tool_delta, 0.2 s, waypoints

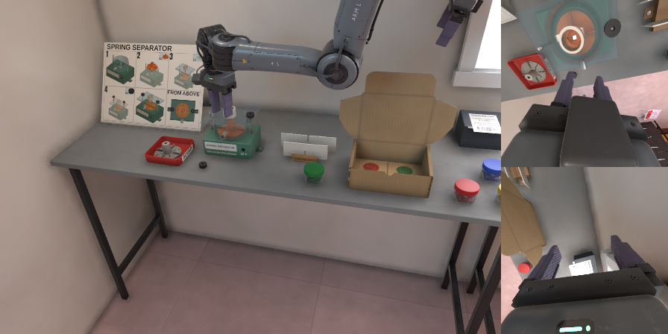R 512 362 1120, -22 94 26, 34 -17 92, 94. L -122 526 1058, 0 100 0, 75 0 -66, 40. Base. Camera 697, -4 57 82, 100 7 0

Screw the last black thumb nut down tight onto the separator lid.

R500500500 L466488500500500451500 B500500500
